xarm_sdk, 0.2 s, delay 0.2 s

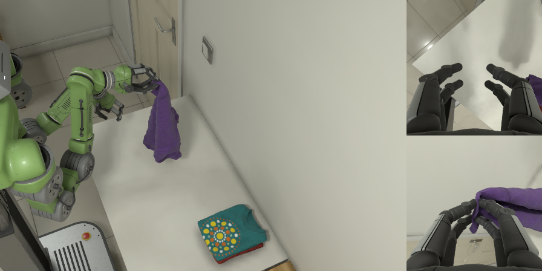R 537 53 551, 95 0 -31, -29 -34 -89, 0, tips 18 0 146, 18 11 148, -18 8 147, -18 -8 149. L 417 263 180, 26 0 -97, 74 -64 20, 44, tips 18 30 146, 18 -30 147, -18 -30 147, -18 30 147. Base. Camera 181 -985 1658, 29 53 -79, 90 -43 5
right.set_servo_cartesian([536.7, 52.9, 550.6, -109.2, -19.1, -83.3])
right.set_gripper_position(0)
right.move_thumb(18.2, -0.1, 146.1)
right.move_index(18.4, 11.2, 147.7)
right.move_middle(-18.4, 7.5, 147.5)
right.move_ring(-18.4, -7.6, 148.7)
left.set_servo_cartesian([417.1, 263.3, 180.2, 168.5, -9.5, 50.9])
left.set_gripper_position(295)
left.move_thumb(18.3, 29.8, 146.5)
left.move_index(18.4, -30.0, 146.8)
left.move_middle(-18.4, -30.0, 146.8)
left.move_ring(-18.4, 29.5, 146.7)
base.move(0.0, 0.0, 0.0)

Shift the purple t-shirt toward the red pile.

right.set_servo_cartesian([536.8, 53.0, 550.8, -109.2, -19.0, -83.3])
right.move_thumb(18.4, 28.7, 125.7)
right.move_index(18.4, -33.6, 115.8)
right.move_middle(-18.4, -34.8, 115.1)
right.move_ring(-18.4, 37.6, 113.8)
left.set_servo_cartesian([417.1, 263.3, 180.2, 168.4, -9.5, 51.1])
left.set_gripper_position(298)
left.move_thumb(18.3, 30.0, 147.0)
left.move_index(18.4, -30.3, 146.9)
left.move_middle(-18.4, -30.3, 146.9)
left.move_ring(-18.4, 29.6, 146.4)
base.move(0.0, -0.1, 0.0)
